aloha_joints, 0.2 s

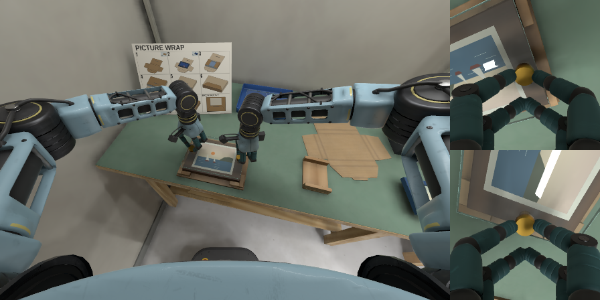R joints 96 25 -113 97 93 -69 62, 457 -71 65, 0 0 -100, 99 14 0, 16, tips 18 -16 129, 19 16 130, -19 4 126, -19 -5 125. L joints 85 30 -99 85 87 -78 -68, 513 120 65, -1 0 -100, 56 83 0, 16, tips 18 15 130, 19 -17 130, -19 -4 126, -19 5 126. Torso joints 772. Base. Head 0 55. Camera 126 1 581, 57 0 -82, 0 -100 0
[1.480, 0.519, -1.732, 1.476, 1.511, -1.363, -1.195, 0.14, 0.018, 0.015, 0.130, 0.019, -0.017, 0.130, -0.019, -0.004, 0.126, -0.019, 0.005, 0.126, 1.671, 0.439, -1.975, 1.686, 1.618, -1.199, 1.080, 0.14, 0.018, -0.016, 0.129, 0.019, 0.016, 0.130, -0.019, 0.004, 0.126, -0.019, -0.005, 0.125, 0.772, 0.000, 0.000, 0.000, 0.001, 0.961]

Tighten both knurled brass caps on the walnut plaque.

[1.493, 0.515, -1.754, 1.509, 1.514, -1.352, -1.674, 0.01, 0.018, -0.016, 0.111, 0.019, 0.028, 0.096, -0.019, 0.027, 0.100, -0.019, -0.027, 0.100, 1.680, 0.446, -1.986, 1.719, 1.613, -1.193, 1.629, 0.01, 0.018, 0.015, 0.112, 0.019, -0.029, 0.096, -0.019, -0.026, 0.101, -0.019, 0.026, 0.100, 0.773, 0.000, 0.000, 0.000, 0.002, 0.959]
